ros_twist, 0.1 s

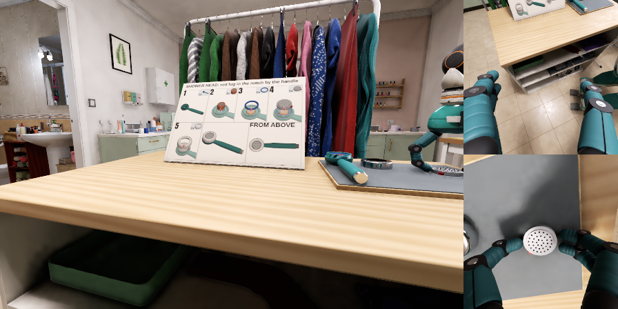R 134 -719 875, 1 0 -100, -95 -32 0, 53, tips 0 -35 133, 12 35 134, -12 35 134. L 505 189 1088, 10 -75 -66, -100 -7 -6, 126, tips 0 75 145, 12 -74 147, -12 -74 147. Base. Head -45 9. Camera 163 -65 984, 70 -70 -16, -71 -71 0

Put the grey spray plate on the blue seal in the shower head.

right_twist: {linear: {x: 0.000, y: 0.000, z: 0.000}, angular: {x: 0.00, y: 0.00, z: 0.00}}
right_gripper: {position: 0.043}
right_thumb: {thumb_x: 0.000, thumb_y: 0.031, thumb_z: -0.020}
right_index: {index_x: 0.000, index_y: -0.026, index_z: -0.023}
right_middle: {middle_x: 0.000, middle_y: -0.027, middle_z: -0.022}
left_twist: {linear: {x: 0.000, y: 0.000, z: 0.000}, angular: {x: 0.00, y: 0.00, z: 0.00}}
left_gripper: {position: 0.126}
left_thumb: {thumb_x: 0.000, thumb_y: 0.000, thumb_z: 0.000}
left_index: {index_x: 0.000, index_y: 0.000, index_z: 0.000}
left_middle: {middle_x: 0.000, middle_y: 0.000, middle_z: 0.000}
cmd_vel: {linear: {x: 0.000, y: 0.000}, angular: {z: 0.00}}
head: {pan: 0.00, tilt: 0.00}
